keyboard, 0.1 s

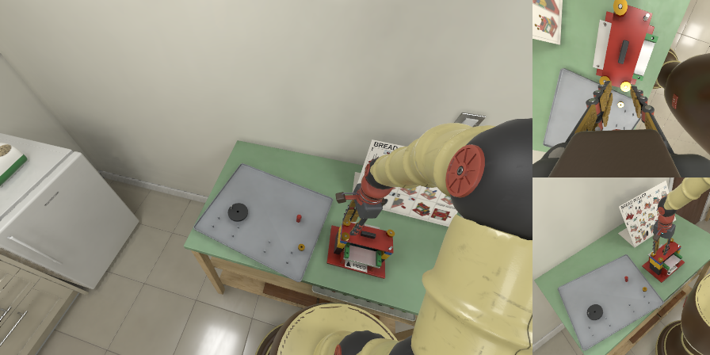R 293 752 386, 0 100 0, 3 0 -100, 38. Base. Camera 974, 0 79 62, 100 0 0

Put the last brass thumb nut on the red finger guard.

> a8 f2 s1 q4
